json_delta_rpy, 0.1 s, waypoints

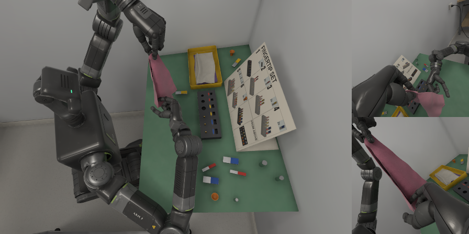R 348 -59 281, -63 75 -19, 77 64 0, 12, tips 15 28 125, 16 66 126, 6 44 74, -10 40 66, -21 39 60. L 404 -20 477, -11 -8 -99, -63 78 1, 0, tips 13 -38 125, 17 -52 126, 6 -45 63, -10 -43 56, -22 -42 51. Base. Camera 366 -441 846, 5 46 -89, 92 -38 -14

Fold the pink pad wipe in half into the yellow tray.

{"right": {"position": {"x": -3.6, "y": -0.3, "z": 0.1}, "rotation": {"roll": 0.1, "pitch": 0.1, "yaw": -4.4}, "thumb": {"thumb_x": 0.1, "thumb_y": 0.0, "thumb_z": 0.0}, "index": {"index_x": -0.1, "index_y": 0.1, "index_z": 0.0}, "middle": {"middle_x": -0.1, "middle_y": 0.1, "middle_z": -0.3}, "ring": {"ring_x": -0.1, "ring_y": 0.3, "ring_z": 0.1}, "little": {"little_x": -0.2, "little_y": 0.0, "little_z": -0.6}}, "left": {"position": {"x": 0.1, "y": 0.3, "z": 0.1}, "thumb": {"thumb_x": 3.5, "thumb_y": -18.0, "thumb_z": -6.4}, "index": {"index_x": 3.0, "index_y": 16.8, "index_z": -6.9}, "middle": {"middle_x": 0.0, "middle_y": 0.3, "middle_z": 0.1}, "ring": {"ring_x": -0.3, "ring_y": 0.5, "ring_z": 0.1}, "little": {"little_x": 0.4, "little_y": 0.0, "little_z": 0.0}}, "base": {"forward": -0.4, "left": 0.7, "turn_left": 0.1}}
